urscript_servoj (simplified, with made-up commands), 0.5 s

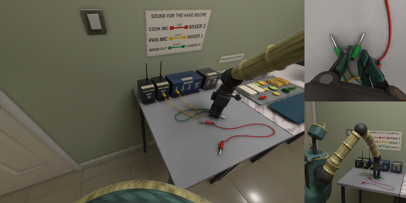R joints 146 11 16 111 -28 -41 127, 687 -157 22, 0 0 -100, -99 12 0, 26. Torso joints 631. Camera 130 28 504, 72 26 -65, 34 -94 0
servoj([2.5413, 0.1912, 0.2861, 1.9452, -0.4968, -0.7129, 2.2150])
rq_move(196)
set_torso([0.631])

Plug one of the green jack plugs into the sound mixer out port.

servoj([2.5397, 0.1899, 0.2846, 1.9485, -0.4973, -0.7054, 2.2164])
rq_move(254)
